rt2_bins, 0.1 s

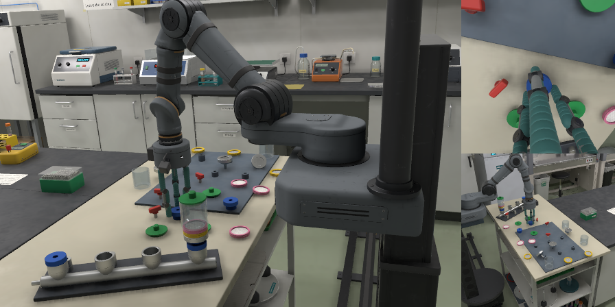R 498 -104 29, 0 0 -100, -58 -81 0, 41. Base. Camera -25 944 564, 30 -90 -31, -95 -30 -6

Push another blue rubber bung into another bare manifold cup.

0 128 128 133 128 128 128 188 128 128 128
